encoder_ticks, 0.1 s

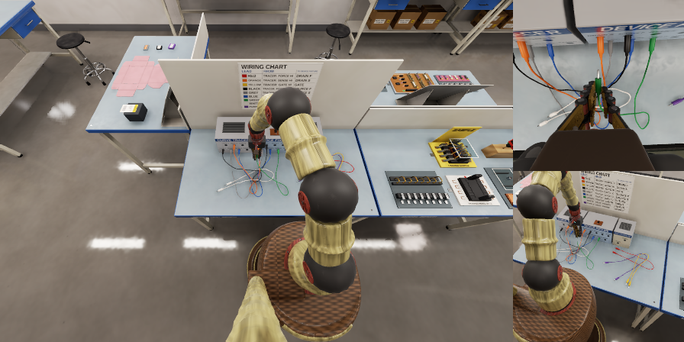R joints -18 38 36 75 -1 31 19, 621 188 130, 0 -1 -100, -1 -100 1, 11. Torso joints 413. Base. Head 0 63. Camera 43 194 1084, 45 0 -90, 0 -100 0
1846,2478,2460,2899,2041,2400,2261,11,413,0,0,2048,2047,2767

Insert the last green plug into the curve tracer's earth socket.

1797,2512,2449,2866,2050,2409,2286,0,413,0,0,2048,2046,2767
